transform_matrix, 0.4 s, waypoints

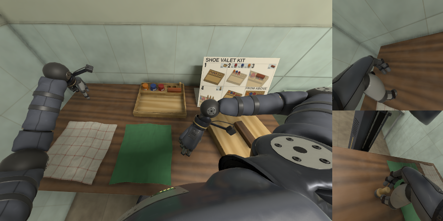R 243 -199 59, 0 0 -100, -45 90 0, 22, tips 15 28 124, 24 66 125, 6 64 125, -10 40 66, -22 39 59. L 710 209 155, 1 0 -100, -98 -20 -1, 51, tips 15 -14 124, 24 -79 125, 7 -80 126, -10 -40 66, -21 -40 59. Base. Head -22 52. Camera 120 -29 584, 57 -23 -79, -38 -92 0
right matrix: -0.895 -0.445 -0.001 0.243 -0.445 0.895 0.000 -0.199 0.001 0.000 -1.000 0.059; gripper: 0.022; thumb: 0.015 0.028 0.124; index: 0.024 0.066 0.125; middle: 0.006 0.064 0.125; ring: -0.010 0.040 0.066; little: -0.022 0.039 0.059
left matrix: 0.196 -0.981 0.007 0.710 -0.981 -0.196 -0.001 0.209 0.003 -0.007 -1.000 0.155; gripper: 0.051; thumb: 0.015 -0.014 0.124; index: 0.024 -0.079 0.125; middle: 0.007 -0.080 0.126; ring: -0.010 -0.040 0.066; little: -0.021 -0.040 0.059
base: 0.000 0.000 0.000
head: -0.390 0.907

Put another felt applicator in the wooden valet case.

right matrix: -0.897 -0.442 0.003 0.243 -0.442 0.897 0.000 -0.198 -0.002 -0.001 -1.000 0.057; gripper: 0.009; thumb: 0.015 0.035 0.124; index: 0.024 0.059 0.125; middle: 0.006 0.056 0.125; ring: -0.010 0.040 0.065; little: -0.021 0.039 0.060
left matrix: 0.196 -0.981 0.007 0.711 -0.981 -0.196 -0.001 0.209 0.003 -0.006 -1.000 0.155; gripper: 0.052
head: -0.377 0.907
